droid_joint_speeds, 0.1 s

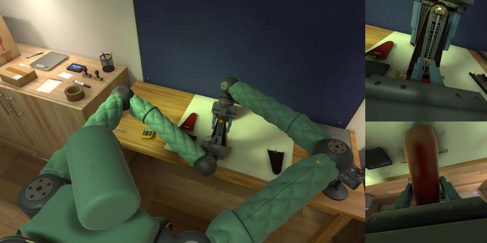R joints 102 40 -99 99 120 -101 58, 713 -166 162, -43 -1 -91, 2 -100 0, 62. L joints 91 10 -104 121 11 -109 107, 675 -167 125, 98 2 -21, 2 -100 -1, 15. Torso joints 497. Base. Camera -136 -300 999, 68 26 -69, 36 -93 0

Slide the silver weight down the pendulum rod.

[0.06, 0.00, 0.03, -0.01, 0.05, -0.06, 0.01, 0.53, 0.03, -0.02, 0.00, 0.01, 0.03, -0.01, 0.02, 0.88, -0.055, 0.000, 0.000, 0.00]
